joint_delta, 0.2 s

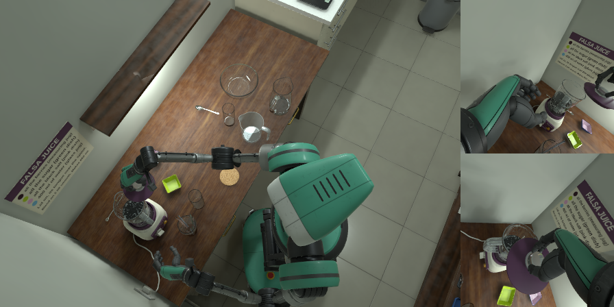R joints 65 12 -16 75 26 -97 1, 636 -180 404, -2 0 -100, 97 25 -2, 28, tips 15 22 124, 23 62 126, 7 68 125, -10 43 56, -22 42 51. L joints 21 12 -8 123 28 -74 63, 527 78 374, 29 -79 -54, -94 -34 -1, 38, tips 15 -20 124, 21 -73 126, 4 -74 126, -13 -74 122, -28 -76 110. Torso joints 338. Base. Camera 237 266 1794, 1 -37 -93, -100 6 -4

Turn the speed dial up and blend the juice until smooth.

R543495466415572549425485t505539485i498481493m498479491r500500500l500500500 L499500500500501501499500t500500500r500500500l500500500 B500500500
